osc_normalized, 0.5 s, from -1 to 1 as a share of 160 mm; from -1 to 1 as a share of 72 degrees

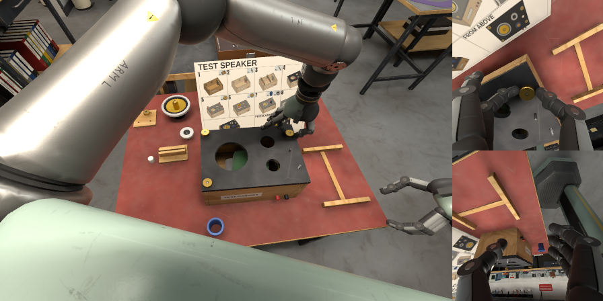R 363 -370 963, -6 57 -82, -99 -11 0, 70, tips 0 -45 145, 23 44 147, 0 43 147, -23 43 147. L 551 -99 961, 0 1 -100, -24 -97 -1, 27, tips 0 23 144, 23 -79 145, 0 -22 146, -23 -86 142. Base. Camera 122 13 1473, 52 12 -85, 23 -97 0

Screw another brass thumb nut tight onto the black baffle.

[0.000, 0.000, 0.000, 0.000, 0.000, 0.000, -0.12, 0.000, 0.000, 0.000, 0.000, 0.000, 0.000, 0.000, 0.000, 0.000, 0.000, 0.000, 0.000, -0.015, -0.004, 0.002, 0.002, 0.001, -0.010, 0.75, 0.000, -0.031, 0.007, 0.000, -0.140, -0.098, 0.000, 0.036, -0.001, 0.000, -0.112, -0.085, 0.000, 0.000, 0.000]
